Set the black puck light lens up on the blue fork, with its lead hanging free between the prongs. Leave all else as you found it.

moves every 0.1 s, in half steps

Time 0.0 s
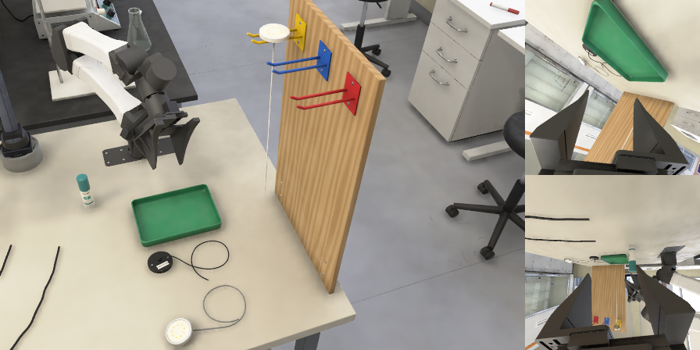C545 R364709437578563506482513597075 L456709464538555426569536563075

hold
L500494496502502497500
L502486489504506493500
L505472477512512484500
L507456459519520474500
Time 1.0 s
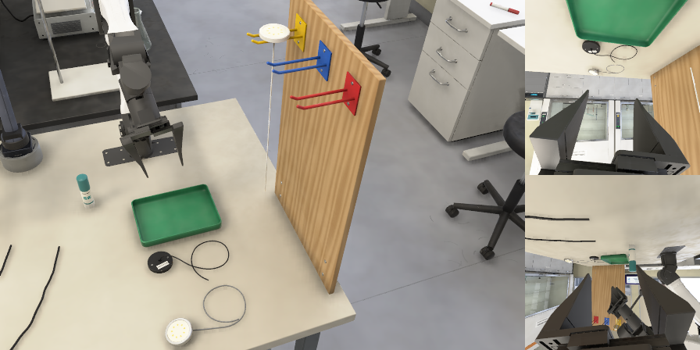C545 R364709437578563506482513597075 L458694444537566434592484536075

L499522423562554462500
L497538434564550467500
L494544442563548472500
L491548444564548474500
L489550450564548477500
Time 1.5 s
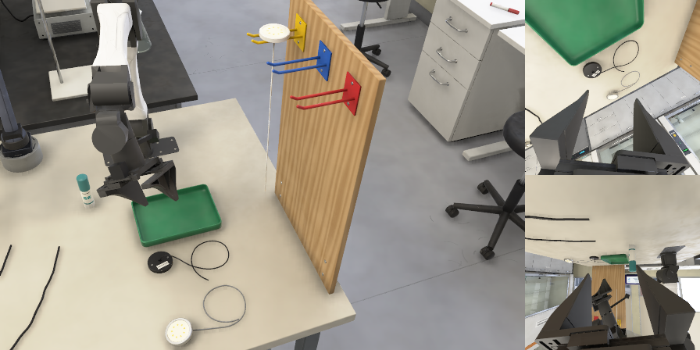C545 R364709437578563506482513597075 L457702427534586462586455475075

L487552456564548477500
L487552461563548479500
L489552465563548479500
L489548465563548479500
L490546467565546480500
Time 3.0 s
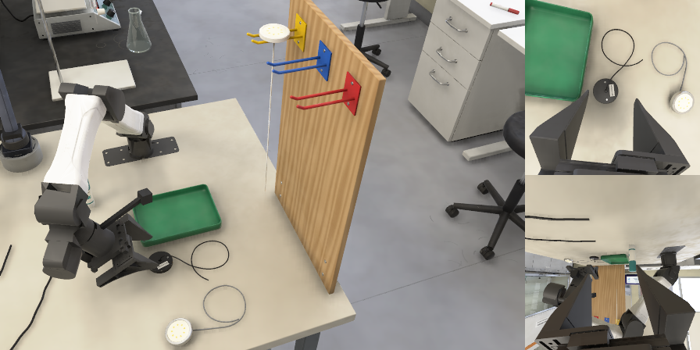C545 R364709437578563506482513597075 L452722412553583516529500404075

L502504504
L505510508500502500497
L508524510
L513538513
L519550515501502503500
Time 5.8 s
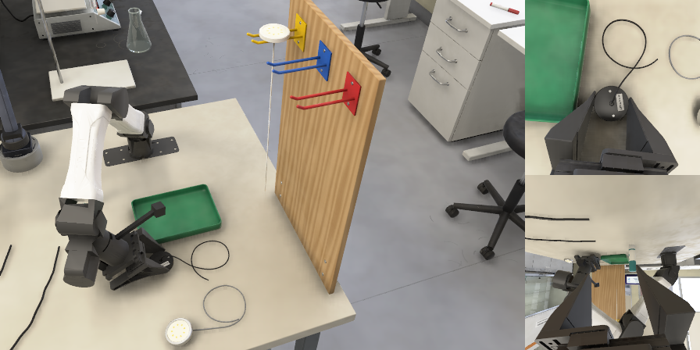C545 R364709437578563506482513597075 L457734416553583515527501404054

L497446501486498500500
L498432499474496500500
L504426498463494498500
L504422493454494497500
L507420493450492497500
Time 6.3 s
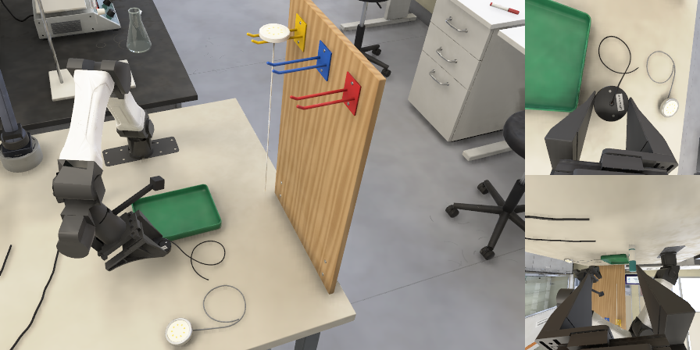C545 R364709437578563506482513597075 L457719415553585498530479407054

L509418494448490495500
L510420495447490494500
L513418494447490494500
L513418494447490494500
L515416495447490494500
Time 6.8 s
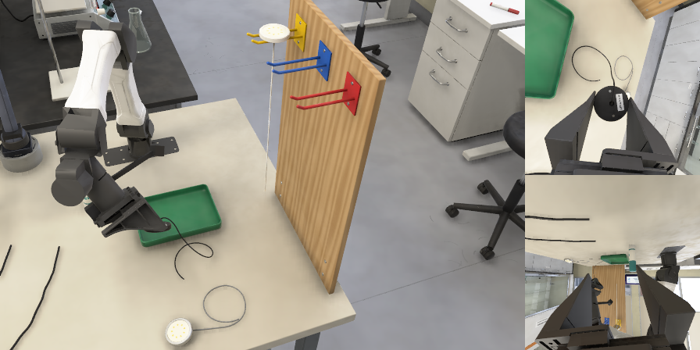C545 R364709437578563506482513597075 L459700413557575467535441427054

L517416496447490494500
L515418498446490492500
L514420497446488492500
L516418501448488493500
L518414502447488494500
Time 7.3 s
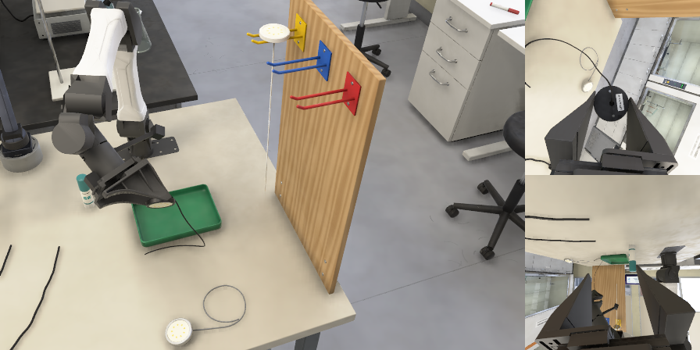C545 R364709437578563506482513597075 L463682412565553445536415461054

L519412503445488493500
L521414501446488492500
L523414501448488493500
L523414501448488493500
L523416501447488490500
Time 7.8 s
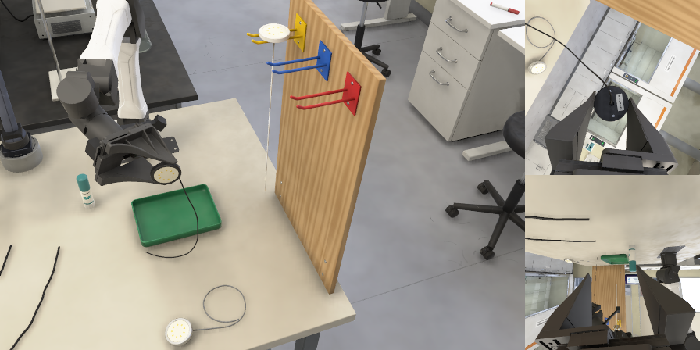C545 R364709437578563506482513597075 L468662412572523435532405503054

L525416502447488490500
L526418504449488491500
L526416507448488493500
L528416508446488492500
L532418509447488490500
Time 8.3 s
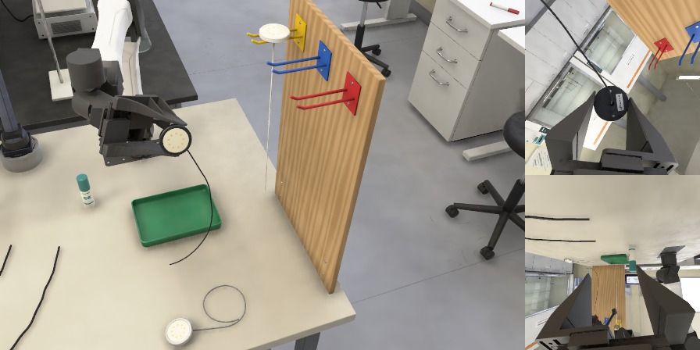C545 R364709437578563506482513597075 L473643413579490439524414545054

L535422508449488491500
L538424510449488491500
L538426510447488490500
L540428511448490488500
L542428512448490488500
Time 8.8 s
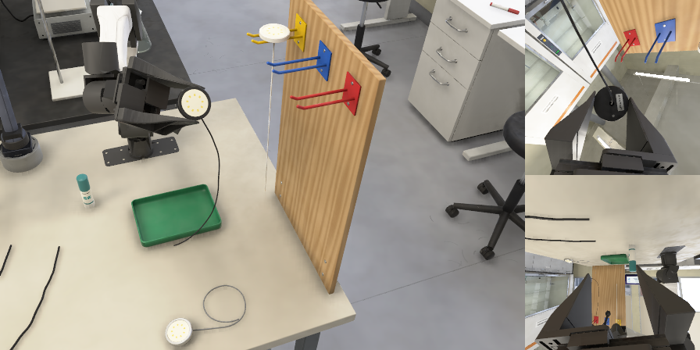C545 R364709437578563506482513597075 L482626415582462457512438578054

L546430513448490488500
L548436514448490488500
L549442517448492488500
L551448521451492488500
L550456522455494488500
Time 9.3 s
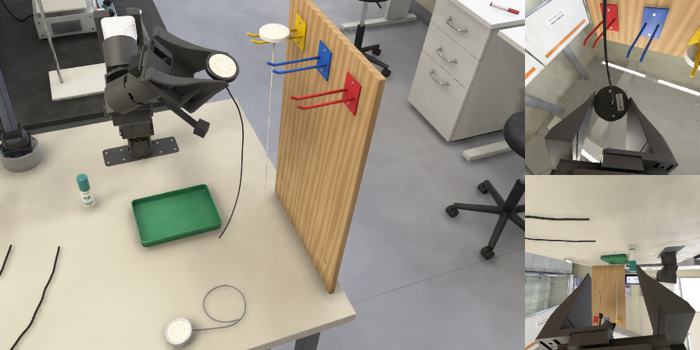C545 R364709437578563506482513597075 L493611419579442484501474597054

L545468519462494490500
L539478518468496491500
L530486512478496493500
L518492509486498496500
L510496504492500497500
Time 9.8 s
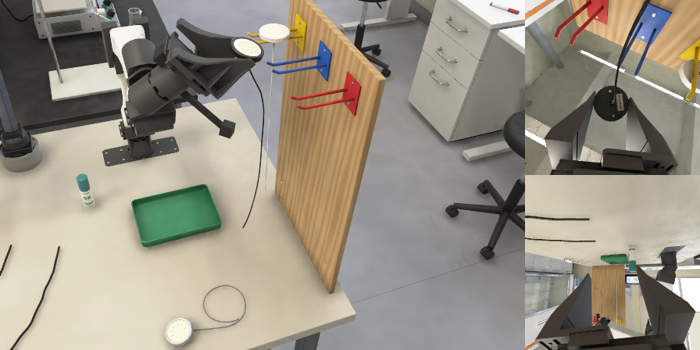C545 R364709437578563506482513597075 L502607422576435501496497600054

hold
hold
hold
hold
hold
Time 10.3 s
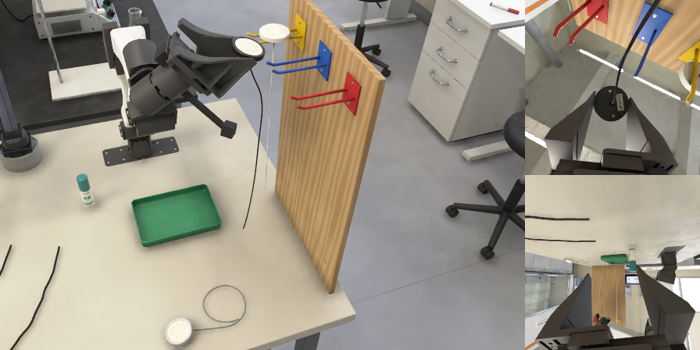C545 R364709437578563506482513597075 L502606423576435501497498600054

hold
hold
hold
hold
hold
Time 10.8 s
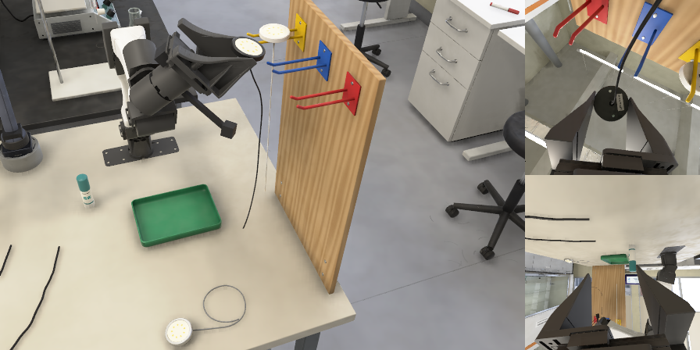C545 R364709437578563506482513597075 L502606423576435501497498600054

hold
hold
hold
hold
hold
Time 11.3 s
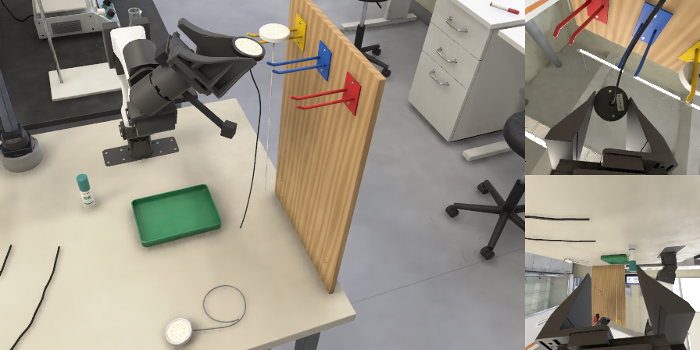C545 R364709437578563506482513597075 L502606423576435501497498600054

hold
hold
hold
L504504500498500499496
L511510502498498499509
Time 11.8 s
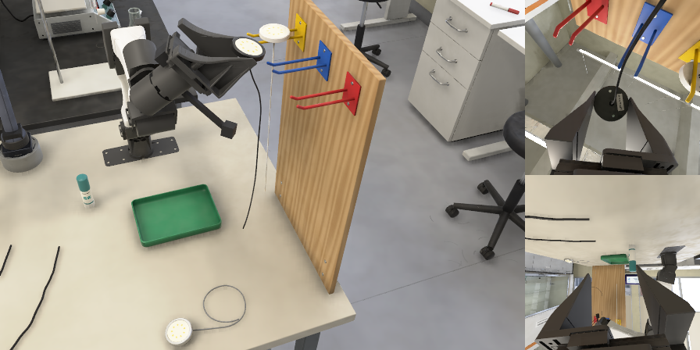C545 R364709437578563506482513597075 L503607423576435502496498600054

L522518507500496500500
L533524512500494500500
L546520517498490499500
L555508521498488499500
L558502520498488499500
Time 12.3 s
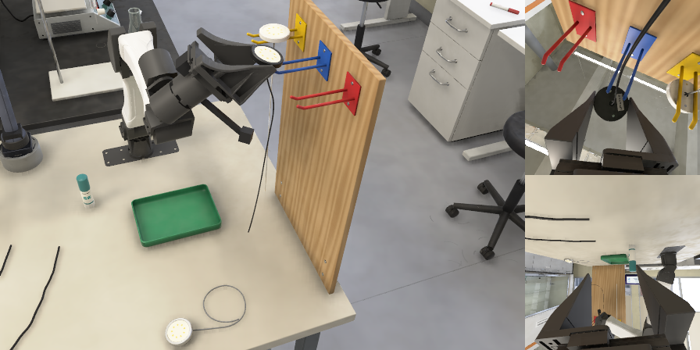C545 R364709437578563506482513597075 L510611425576435506491499600054

L555500518498490499500
L549506517498492499500
L539514513500492500500
L527520510
L520524506
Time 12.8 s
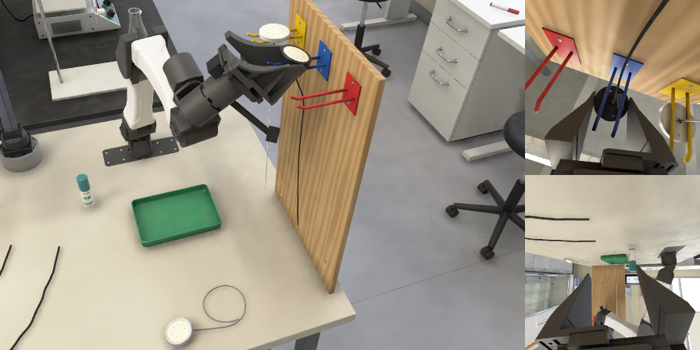C545 R364709437578563506482513597075 L522613429576436513482499598054

L512522503498498499500
L507520500
hold
hold
hold
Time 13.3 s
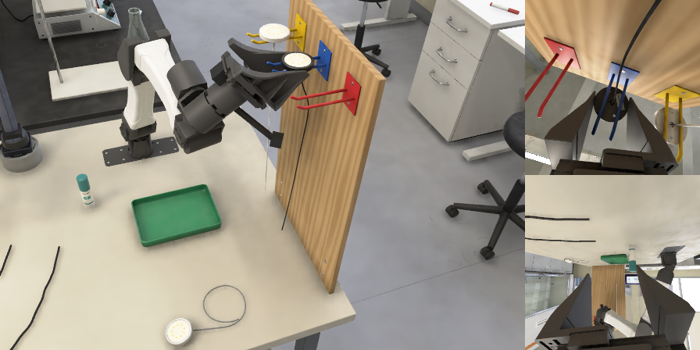C545 R364709437578563506482513597075 L523616430575435514482500598054

hold
hold
hold
hold
hold
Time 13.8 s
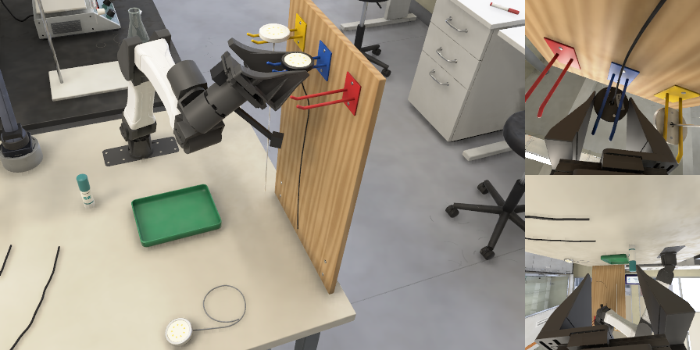C545 R364709437578563506482513597075 L523616430575435514482500598054

hold
hold
hold
L503508499501500503521
hold
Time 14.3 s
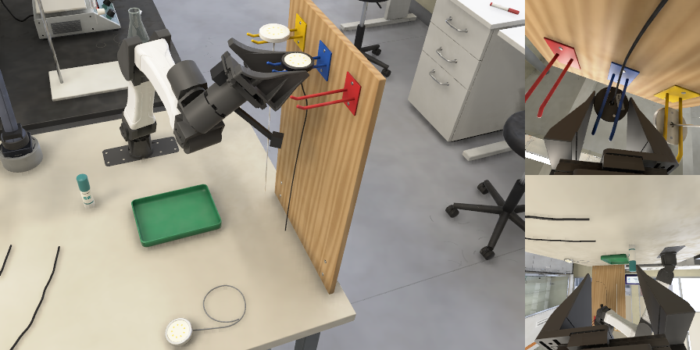C545 R364709437578563506482513597075 L523616430575435514482500598065

hold
hold
L498504499
L492504497501502503500
L478506498500506504500
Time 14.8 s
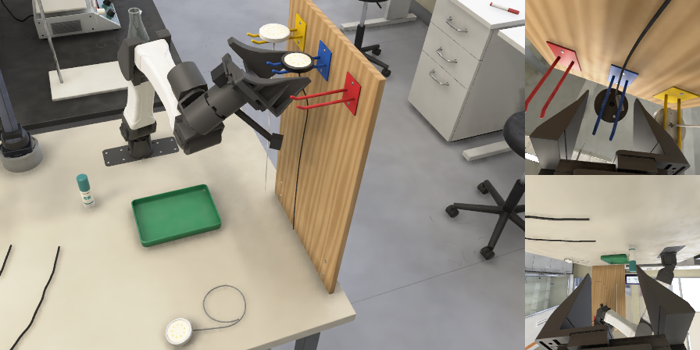C545 R364709437578563506482513597075 L522617429576436513483500598075

L461508494500510507500
L443508489500516512500
L424506485499520513500
L417506485499520513500
L421508485499518513500
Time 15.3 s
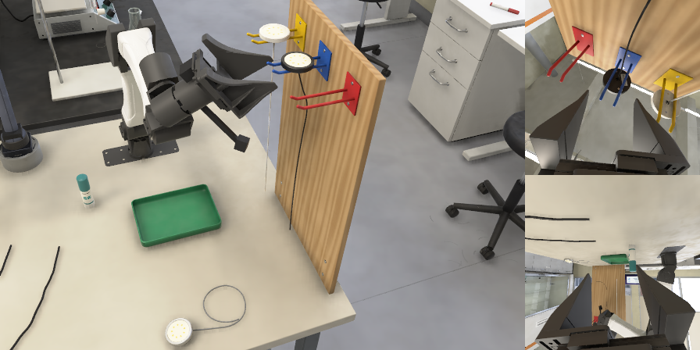C545 R364709437578563506482513597075 L508618427582442504495499600075

L438508489500516512500
L459504493500510507500
L476502497500506504500
hold
hold
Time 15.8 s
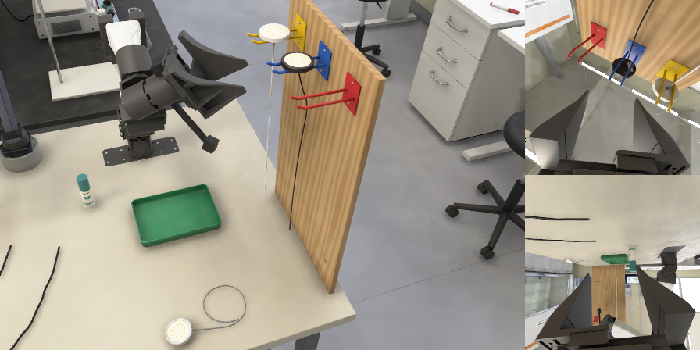C545 R364709437578563506482513597075 L499619425585447497503499600075

hold
hold
hold
hold
hold
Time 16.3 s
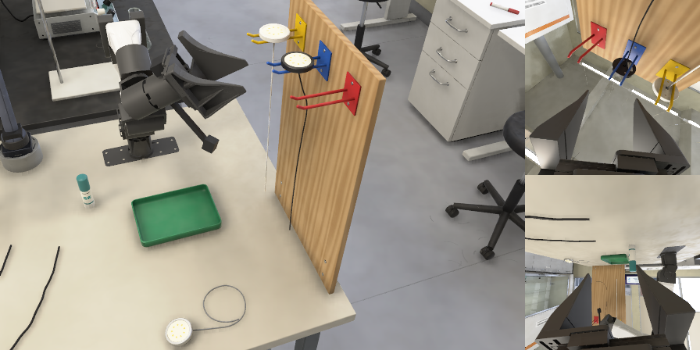C545 R364709437578563506482513597075 L499619425585447497503499600075

hold
hold
hold
hold
hold
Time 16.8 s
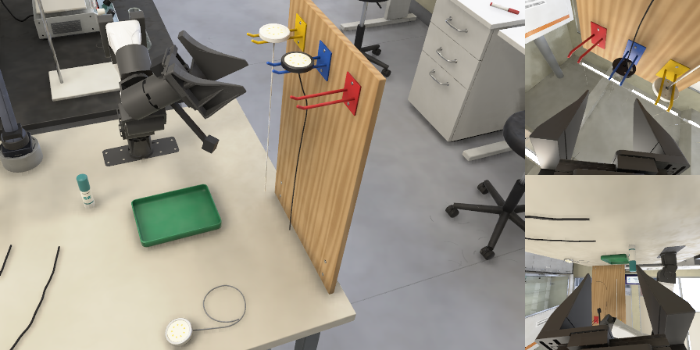C545 R364709437578563506482513597075 L499619425585447497503499600075

done
